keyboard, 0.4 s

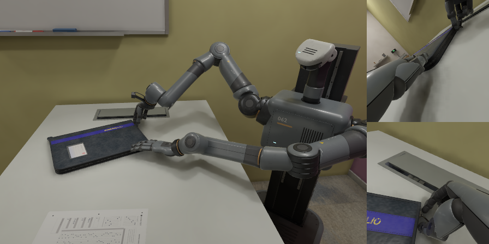R -222 582 1085, -32 93 -21, -27 12 96, 8, tips 17 29 124, 25 64 125, 6 44 74, -13 40 67. L -106 622 826, -38 92 13, 86 40 -32, 27, tips 58 -103 74, 33 -141 98, 6 -152 103, -22 -144 97. Camera 1349, 1 47 88, 100 -2 0

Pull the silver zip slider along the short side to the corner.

R> w2 k1 q1 l1 x8 thumb 0 5 0 index -1 -6 0 L> x1 index 0 -2 -2 middle 0 -1 -1
